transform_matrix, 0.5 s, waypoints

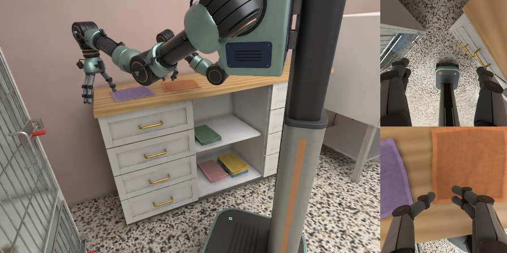R 581 -358 956, 22 -30 -93, -79 -61 1, 32, tips 0 -25 146, 12 24 147, -12 24 147. L 640 91 999, 0 0 -100, 0 -100 0, 126, tips 0 75 145, 12 -74 147, -12 -74 147. Camera -54 730 1249, 39 -81 -44, -91 -40 -7
right matrix: 0.568 -0.794 0.217 0.581 -0.736 -0.608 -0.297 -0.358 0.368 0.009 -0.930 0.956; gripper: 0.032; thumb: 0.000 -0.025 0.146; index: 0.012 0.024 0.147; middle: -0.012 0.024 0.147
left matrix: 1.000 0.000 -0.002 0.640 0.000 -1.000 0.001 0.091 -0.002 -0.001 -1.000 0.999; gripper: 0.126; thumb: 0.000 0.075 0.145; index: 0.012 -0.074 0.147; middle: -0.012 -0.074 0.147

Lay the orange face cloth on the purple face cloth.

right matrix: 0.591 -0.796 0.127 0.583 -0.757 -0.602 -0.253 -0.356 0.278 0.053 -0.959 0.902
left matrix: 1.000 0.001 -0.001 0.639 0.001 -1.000 0.001 0.092 -0.001 -0.001 -1.000 0.999
